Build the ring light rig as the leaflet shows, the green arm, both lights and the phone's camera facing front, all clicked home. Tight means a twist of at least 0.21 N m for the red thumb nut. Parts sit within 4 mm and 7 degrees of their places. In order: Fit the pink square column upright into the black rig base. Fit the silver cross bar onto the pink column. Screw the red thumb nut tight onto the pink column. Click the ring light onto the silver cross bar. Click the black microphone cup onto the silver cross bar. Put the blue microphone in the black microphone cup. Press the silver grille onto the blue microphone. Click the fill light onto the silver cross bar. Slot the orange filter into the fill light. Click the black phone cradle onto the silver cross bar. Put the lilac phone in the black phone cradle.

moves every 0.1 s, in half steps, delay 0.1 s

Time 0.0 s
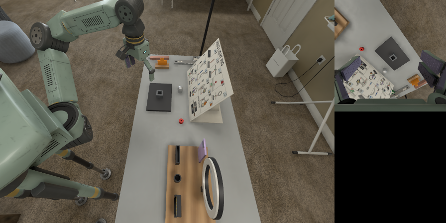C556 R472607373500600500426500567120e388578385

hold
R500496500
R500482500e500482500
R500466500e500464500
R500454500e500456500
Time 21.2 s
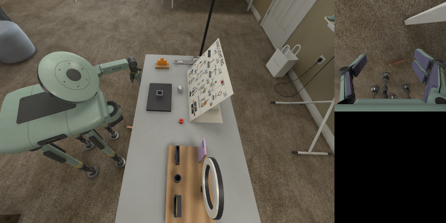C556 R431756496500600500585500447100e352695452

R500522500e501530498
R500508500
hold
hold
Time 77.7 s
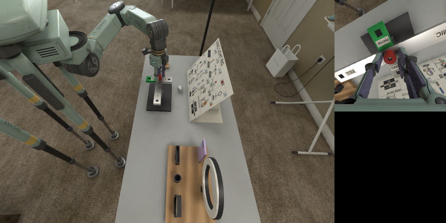C556 R490637400500600500531500595036e435590470

R500500500500390500500
R500498500498390499500
R500498500498392499500
R500500500500392500500e482452491
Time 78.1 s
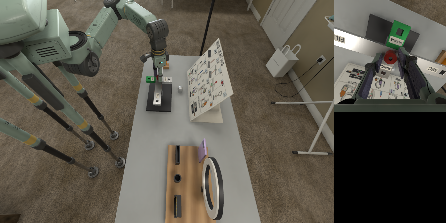C556 R490637399500600500460500592036e433583469

R500500500500392500500
R500498500500392500500e493482496
R500500500500392500500e496492500
R500500500500392500500e499502502
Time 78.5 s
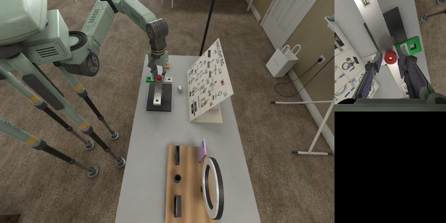C556 R489637399500600500405500533036e430575468

R500500500500390500500e497498501
R500500500500392500500e501506503
R500500500500390500500e498496499
R500500500500390500500e499502502
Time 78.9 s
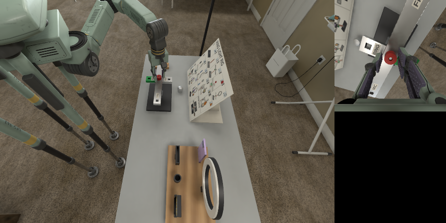C556 R490637399500600500417500444036e430575467

R500500500500390500500e499502502
R500500500500392500500e501506503
R500500500500390500500e500500500
R500500500500392500500e500500500
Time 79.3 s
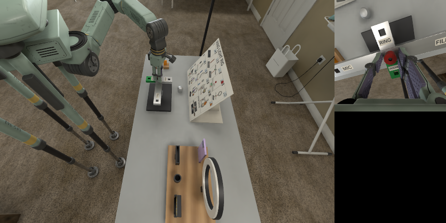C556 R490637400500600500486500401036e430575468

R500500500500390500500e498496499
R500500500500390500500e502504501
R500500500500392500500e500498500
R500500500500394500500e502502501
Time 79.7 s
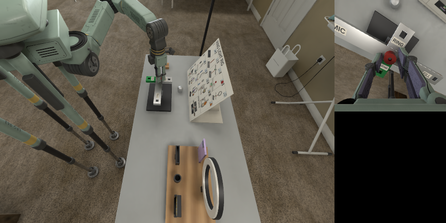C556 R490637400500600500555500417036e430576468

R500500500500400500500
R500500500500426500500e499494497
R500500500500452500500e504518506
R500500500500478500500e506522505
